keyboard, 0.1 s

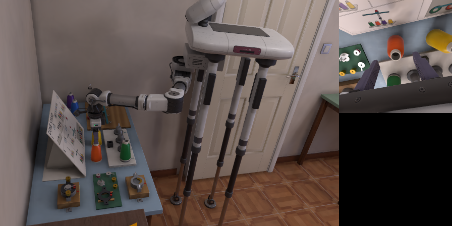R -273 858 1216, 1 100 0, -28 0 96, 68. Base. Camera 998, 5 49 87, 99 -11 0

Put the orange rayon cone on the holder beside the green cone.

> f8
